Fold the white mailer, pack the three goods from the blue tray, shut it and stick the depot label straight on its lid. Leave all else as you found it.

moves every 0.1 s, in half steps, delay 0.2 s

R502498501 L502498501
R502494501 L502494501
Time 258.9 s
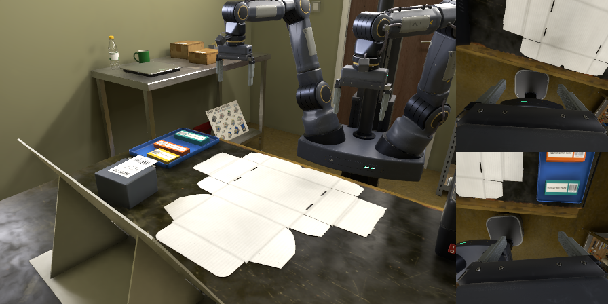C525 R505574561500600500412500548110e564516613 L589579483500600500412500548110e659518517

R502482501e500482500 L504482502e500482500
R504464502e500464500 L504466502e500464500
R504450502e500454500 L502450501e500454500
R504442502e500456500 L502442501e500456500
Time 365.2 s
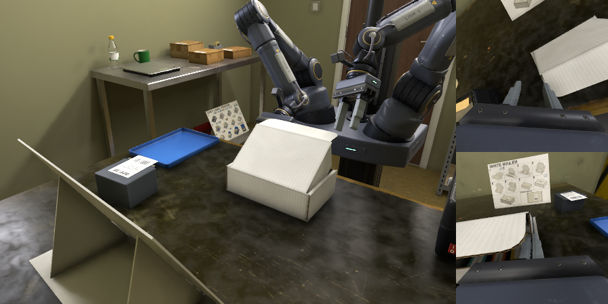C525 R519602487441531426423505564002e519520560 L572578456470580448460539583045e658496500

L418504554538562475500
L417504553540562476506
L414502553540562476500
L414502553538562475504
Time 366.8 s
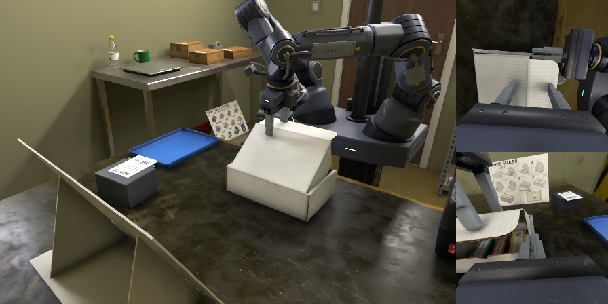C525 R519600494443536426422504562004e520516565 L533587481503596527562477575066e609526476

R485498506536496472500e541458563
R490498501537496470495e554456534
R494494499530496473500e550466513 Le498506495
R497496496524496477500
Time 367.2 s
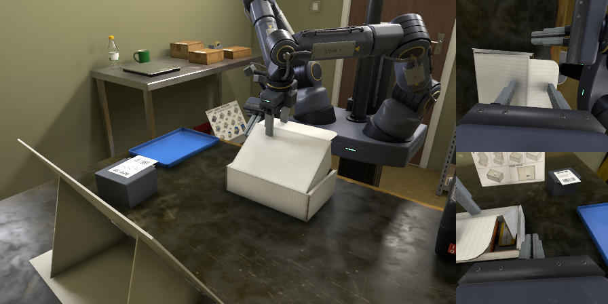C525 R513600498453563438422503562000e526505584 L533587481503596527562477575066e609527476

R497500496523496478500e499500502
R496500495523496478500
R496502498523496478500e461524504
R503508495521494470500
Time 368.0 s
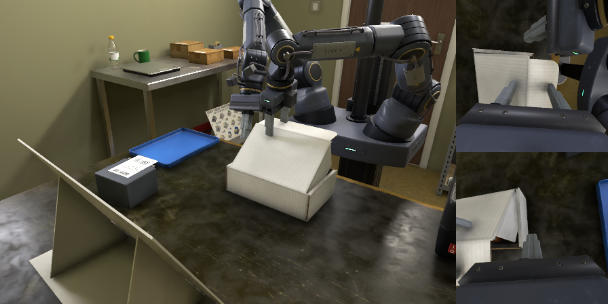C525 R511601495493591460422520559000e522507587 L533587481503596527562477575066e609527475

R517524477488494455500
R509514491
R507508499 L504498502
R504510502
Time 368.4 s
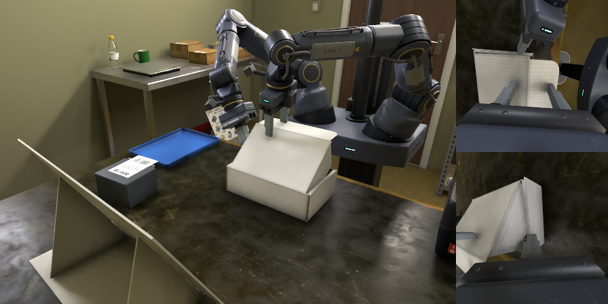C525 R514607489531583455433553551000e503528588 L533587480503596527561477575066e609527475

R502512501
R502514501500500500500
hold
hold
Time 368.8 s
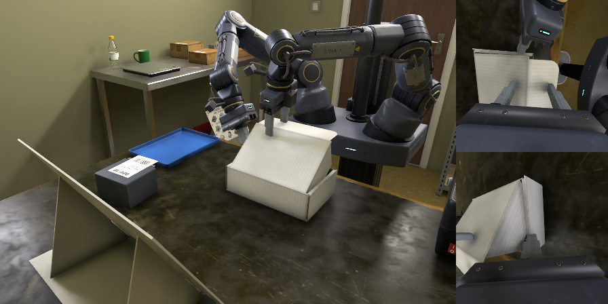C525 R515608489532583454433554551000e502529588 L533586481503596527562477575066e609527476

L503506499492500507500
L505512498483498514497
L505514496478496515500
L501512494478496515500
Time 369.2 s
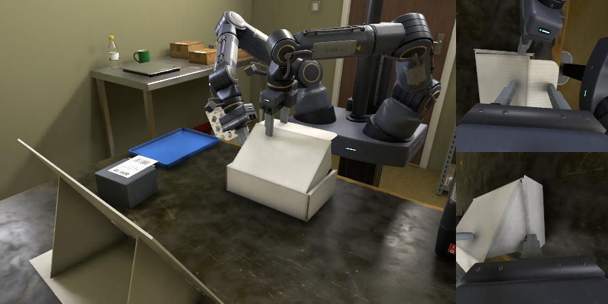C525 R515608489533582453434555550000e501530588 L533587481502597525562479576066e609526476

L498510492478498515500
L498510492480498516494
L496510491481496515500
L494510490482496513495
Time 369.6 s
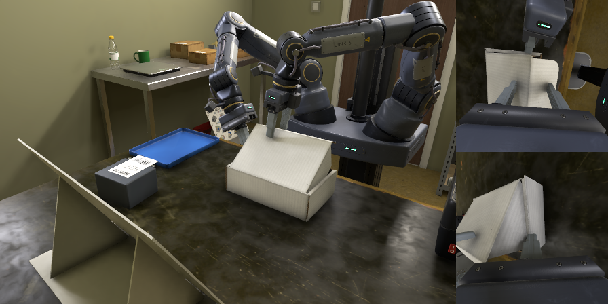C525 R515608489533582453434555550000e501530588 L533590480489599508561500579059e616520477

L494510490484498512500
L493510487484498512493
L493508487487498511500
L493506487488498509500
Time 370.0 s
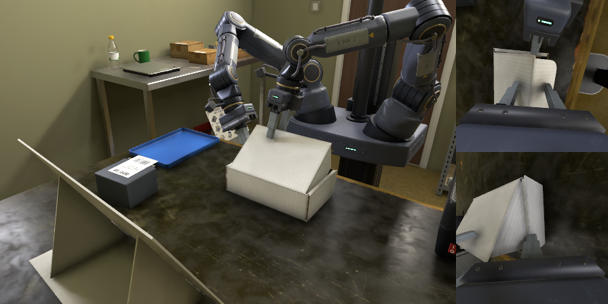C525 R515608489533582453434555550000e501530588 L532592478480598497559515579049e619516479

R503514504 L492506486489498508500
L492506489492498507500
L497510494493498505500
L502514501493498505500
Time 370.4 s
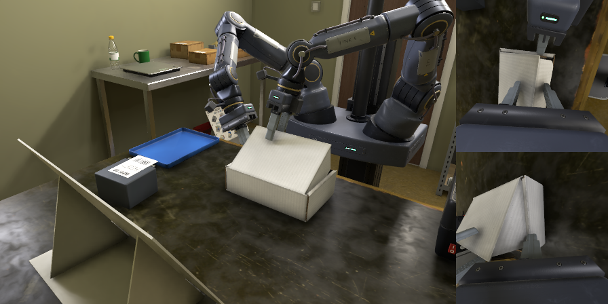C525 R515608489533582453434556550000e501530588 L530593476474596489557524579048e620514480

L504516505493498505500
L504518505493500505503
L504518505493500505500
L504518505493498505500
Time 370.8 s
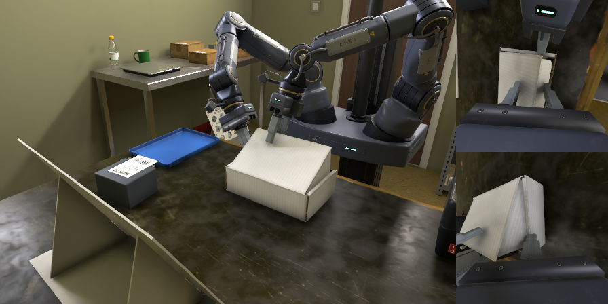C525 R515608489533582453434556550000e501530588 L531595477472595485555528578048e621513481

L504518505493498508500
L505522507495500504519
L511524513509502491500
L515514519524504481514
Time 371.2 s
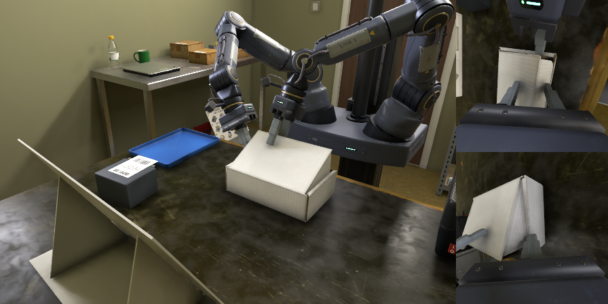C525 R515608489533582453434556550000e501530588 L531599478468593480553535577059e621511483

L518512521527504480500
L516512520522504485500
L513514518517504489500
L510514515515502490500
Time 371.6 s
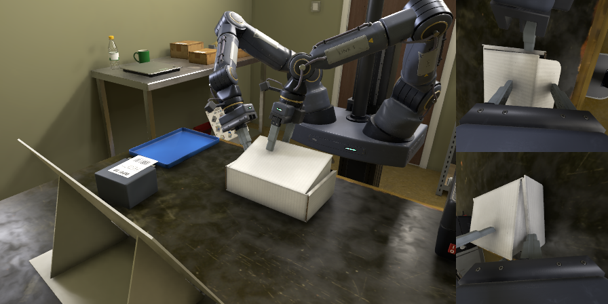C525 R515608489533582453434556550000e501530588 L534602481478597494558518579081e620515480

L508516511511502492500
L507516508508502493500
L505516507
L506516506504500497500
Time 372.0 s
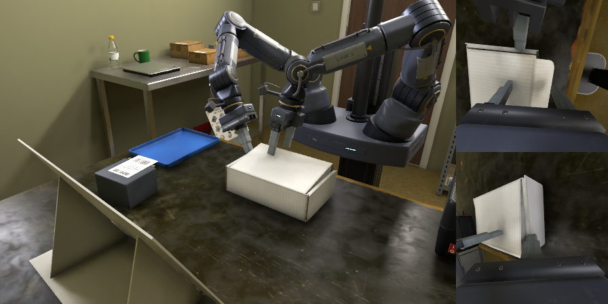C525 R515608489533582453434556550000e501530588 L536605483484599503560508579081e618518477

L504514505
L505512503
L504512502
hold
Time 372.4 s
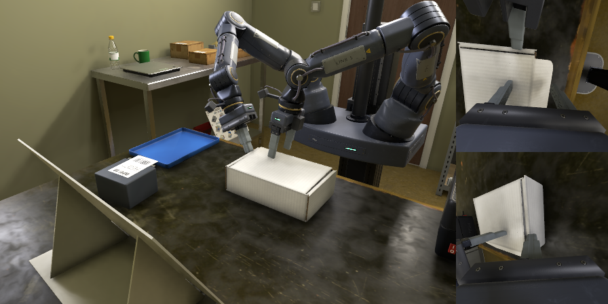C525 R515608489533582453434555550000e501530588 L536607484485599504560506579081e617520476

hold
L504496502495500504494e507496499
L504482502488500509485
R503512504 L502466501483498514500
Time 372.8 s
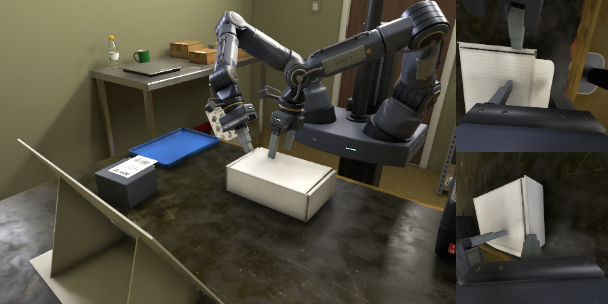C525 R515608489533582453434555550000e501530588 L536607484485599503560507579081e617520476

L500458500485496510500
L497452496501500498500
L498450492519504485500
L493450487530506478500
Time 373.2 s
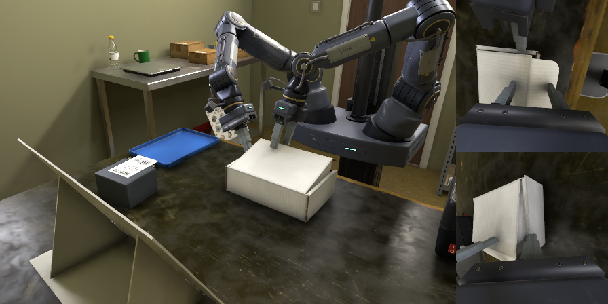C525 R515608489533582453434556550000e501530588 L536601484477597493558520579066e621514480

L491454488530504478500
L491460488527504480500
L492466489523504483500
L497480494515504490500
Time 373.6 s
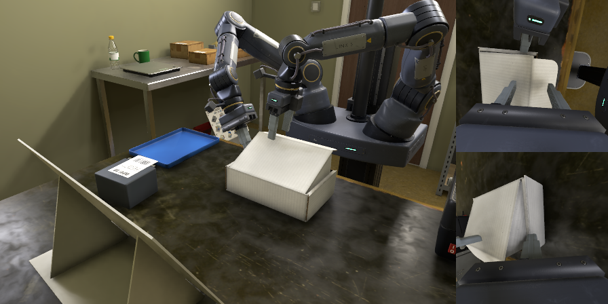C525 R515608489533582453434555550000e501530588 L534591482492599513562495578066e617519477

hold
hold
L503500499
hold
hold
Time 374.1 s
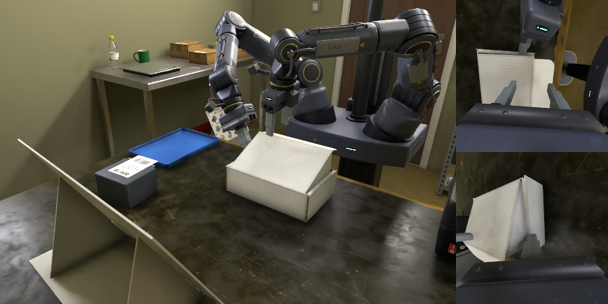C525 R515608489533582453434555550000e501530588 L533587480499598521563484576066e612524476

hold
L503500499
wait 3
L508502507490498506540
L513506514482496513540
L516508520481496515540
L517512519483496514534
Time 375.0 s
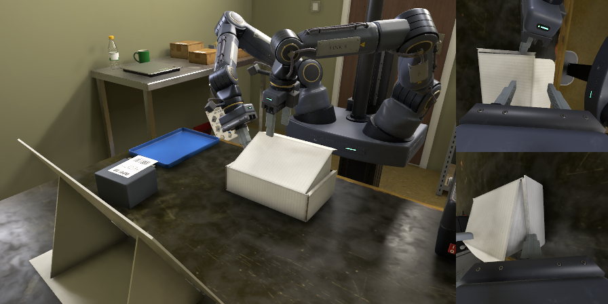C525 R515608489533582453434555550000e501530588 L533588480497598519563487577066e613523476

L514520517484498512500
L510528510484498512500
L503538504484498512500
L497542496484498512500
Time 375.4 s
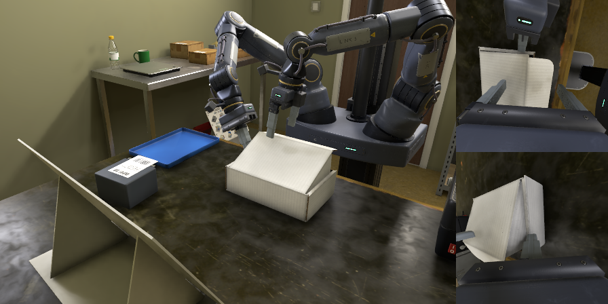C525 R515608489533582453434555550000e501530588 L536591484487599506561504579108e621515479

L493532492488498509500
L493520487494498506496
L493514487492498507500
L494512490484498512490
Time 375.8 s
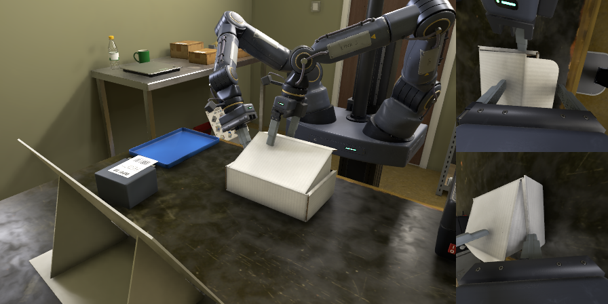C525 R515608489533582453434555550000e501530588 L536598484480598496560516579108e621514480

L492512489481498515500e500492512
L492508486483496514483
L490500485488496509500
L490490485492498507475
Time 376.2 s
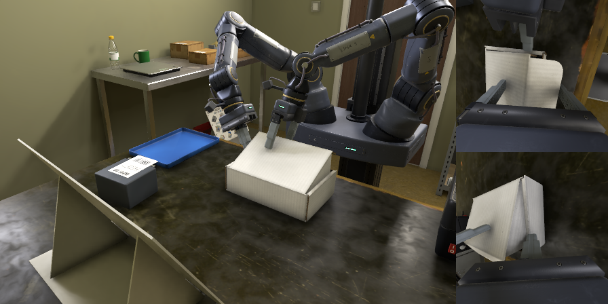C525 R515608489533582453434555550000e501530588 L534601481472595486556528577108e621512482

L489486483493500505500
L492492486497500501490
L496504491500500500490
L494508490499498502490
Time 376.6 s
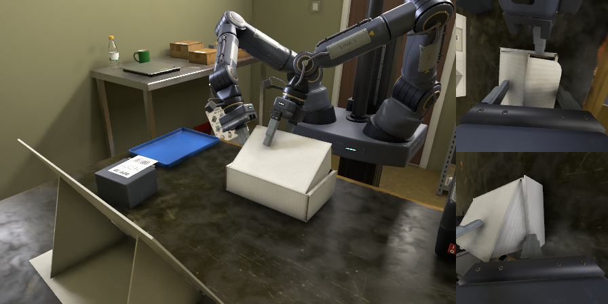C525 R515608489533582453434555550000e501530588 L531599477465590476552540575092e621511484

L493508487499498502490
L497510494504500497490
L498506495519502485490
L501500498534504475490
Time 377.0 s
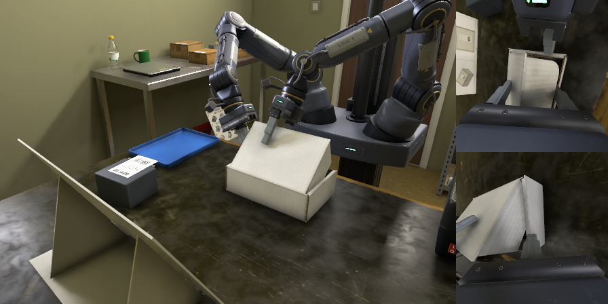C525 R515608489533582453434555550000e501530588 L529597474462588471550546573084e621510486

L505494503533504477490
L515502515526504482490
L514508517518504487490
L514510517516502491490
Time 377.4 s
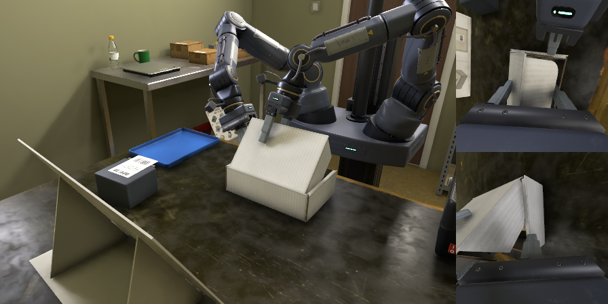C525 R515608489533582453434555550000e501530588 L527594473467592479554537576081e620513482

hold
hold
L511514513515504490490
L509514512515504490490
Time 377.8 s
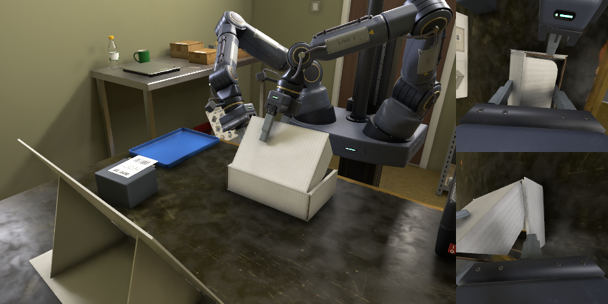C525 R515608489533582453434555550000e501530588 L528593473469593482554533577079e620513482

L509514512514502492490
L508516514514502492500
L510516515515502490490
L510516515515502490490
